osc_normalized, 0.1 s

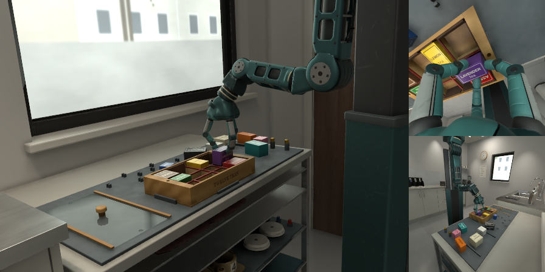R 381 144 91, 0 0 -100, -55 -83 0, 35, tips 0 -27 151, 21 12 152, -22 13 152. Base. Camera -572 655 381, 88 -41 -22, -43 -90 -6

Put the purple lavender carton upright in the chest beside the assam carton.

[-0.002, 0.001, -0.009, 0.000, 0.000, 0.000, 0.73, 0.000, 0.000, 0.000, 0.006, 0.000, 0.006, 0.000, 0.000, 0.000, 0.000, 0.000, 0.000]
